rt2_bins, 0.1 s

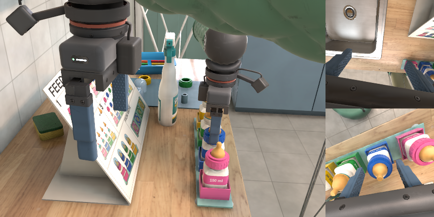R 495 204 1021, 0 1 -100, 1 100 1, 66. L 633 527 1207, 0 0 -100, 0 -100 0, 110. Base. Camera 492 874 1430, 17 -86 -48, -98 -20 2

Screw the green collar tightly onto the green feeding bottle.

0 129 124 144 128 128 128 101 128 128 128 128 128 128 0 128 128 128
